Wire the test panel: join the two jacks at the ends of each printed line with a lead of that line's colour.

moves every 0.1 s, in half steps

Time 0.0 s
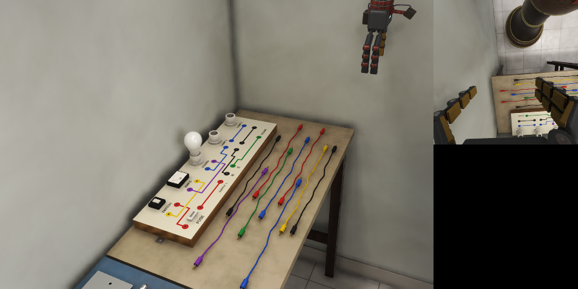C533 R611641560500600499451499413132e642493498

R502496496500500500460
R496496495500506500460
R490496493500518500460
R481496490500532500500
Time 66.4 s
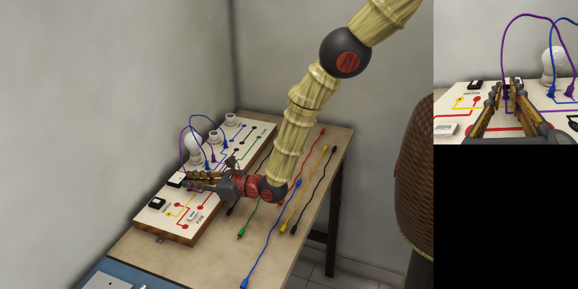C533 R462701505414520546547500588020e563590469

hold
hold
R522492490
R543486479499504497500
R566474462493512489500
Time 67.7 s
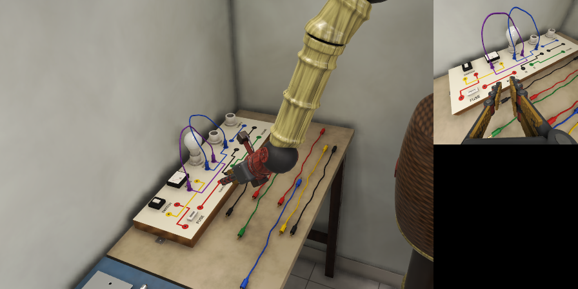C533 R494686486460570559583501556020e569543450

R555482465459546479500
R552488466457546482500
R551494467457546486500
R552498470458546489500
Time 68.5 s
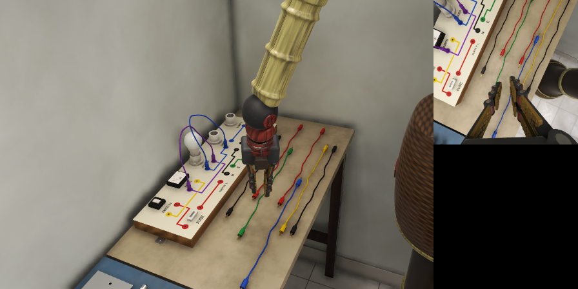C533 R515685473500598520600501494020e564524459

R549520475460544505500
R545528478464540507500
R542534480469538510500
R540540484472534512500
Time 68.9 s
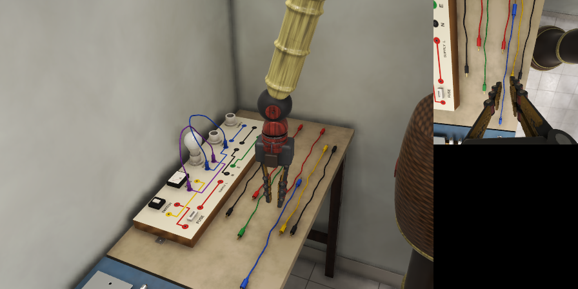C533 R524691468498600495594500466020e564524468

R530556488478526510500
R523572493486518508500
R511568497493510505500
R504552500
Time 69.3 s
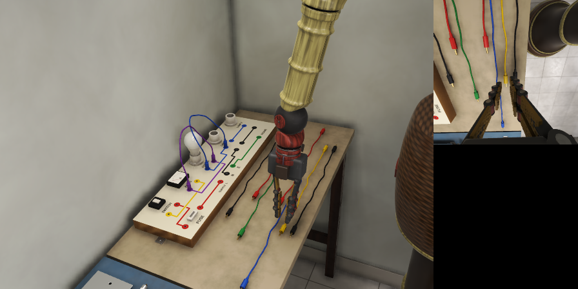C533 R529704466492599485589500454020e568536471

R499526502
R504508500500500500500
hold
R504496500
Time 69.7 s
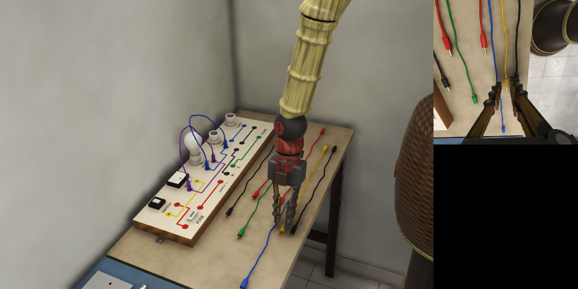C533 R528708466492598485588500453020e568540471

hold
R502500501
R503506499
R503514499
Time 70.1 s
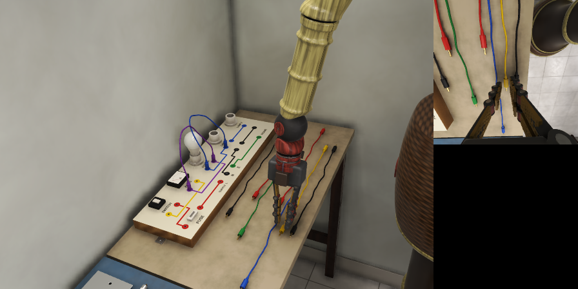C533 R528708466492598485588500453020e567541471

R504520500
R503520499500500500500
R504516500
R502508501
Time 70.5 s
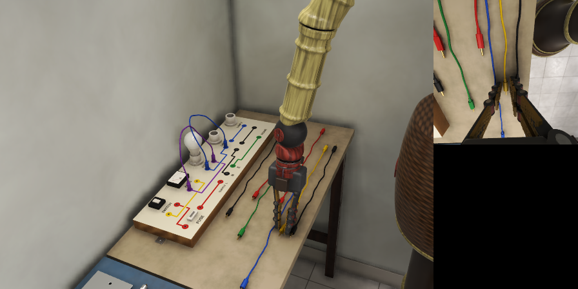C533 R529713466492599485588500453020e566545471

R502502501500500500500
hold
R502502501500500500480
Re511514502
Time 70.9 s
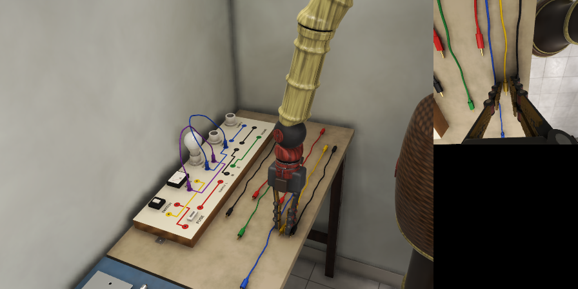C533 R529713466493599485588499453020e565545472

R503502502499500502500
hold
hold
hold
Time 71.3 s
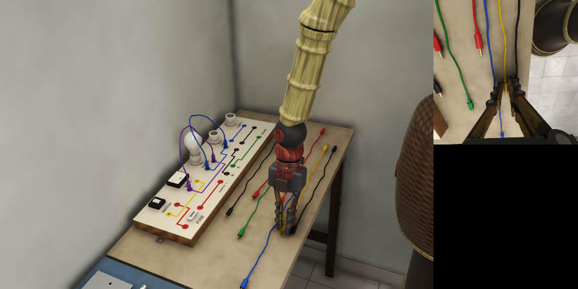C533 R529713466493598484588499453013e567545472

hold
hold
hold
hold
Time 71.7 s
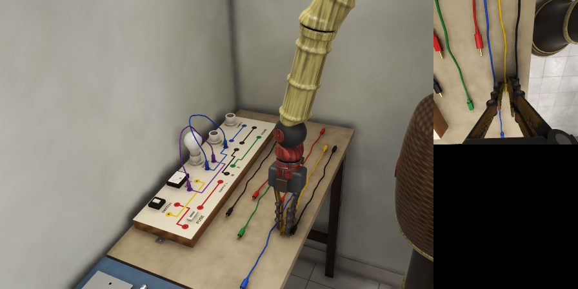C533 R529713466493598484588499453012e567545472

hold
hold
R499478502
R495456501504496500500
R484442500511484497500
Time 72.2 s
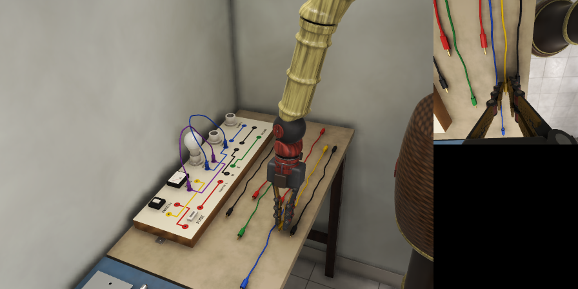C533 R528708466493599486589500455012e567542471

R473444498516474493500
R463450497519468491500
R461460496524464491500e454472459
R462468498526464492500e480488456
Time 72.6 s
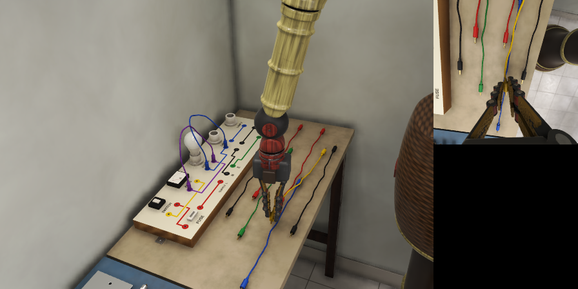C533 R520699465500600499597500477012e558532465

R461470500528460496500
R455470502532456498500
R447472499537452501500
R445474498538450502500
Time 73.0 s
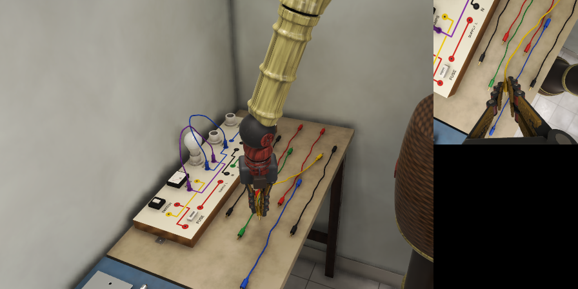C533 R510694465499598522600500508012e558532455

R447478499538448506500
R450480499538448511500
R453482501539450513500
R457484503538452518500
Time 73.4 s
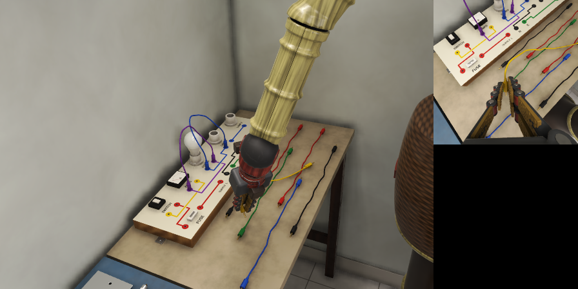C533 R499691465481588543591500542012e561535445

R459488504537452519500
R460492502537452524500
R460494505535454527500
R463500504535456532500
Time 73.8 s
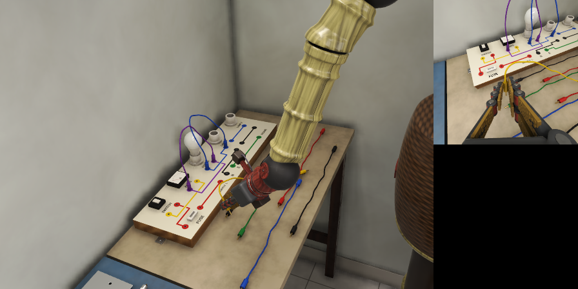C533 R490690466452571552573500568012e567544441

R464504507533456535500
R461508507532458537500
R451510513530460540500
R434512522528460544500
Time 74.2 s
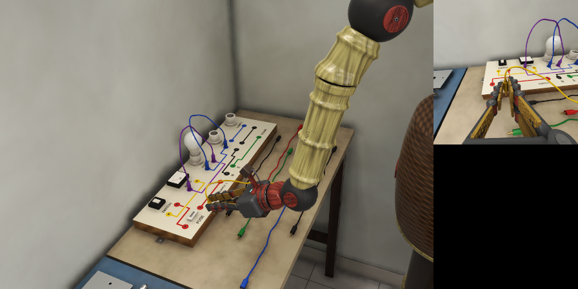C533 R480692467423544546551499586012e570560442

R420514530522464541500
R405512540516474532500
R403510543510484522500
R409508542507490516500
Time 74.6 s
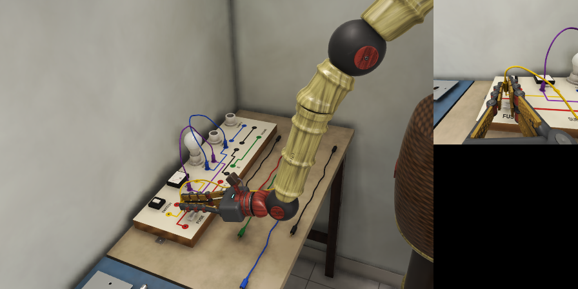C533 R460695474409522535536499593012e564581452

R429508535506496510500
R452508527503498506500
R474508517
R491504511
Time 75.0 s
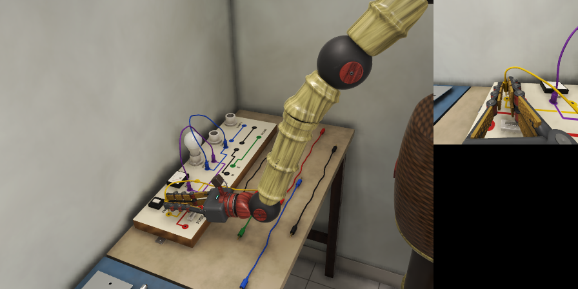C533 R450698478408518534534499594012e560590456

hold
hold
hold
hold
R503504502501500503500
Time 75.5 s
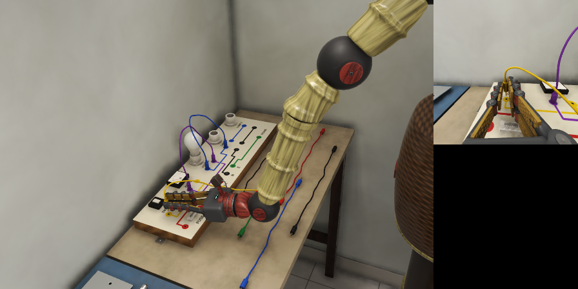C533 R450698478408518534534499594012e560590456

R504510500
R504514500
R502508501
R502506501
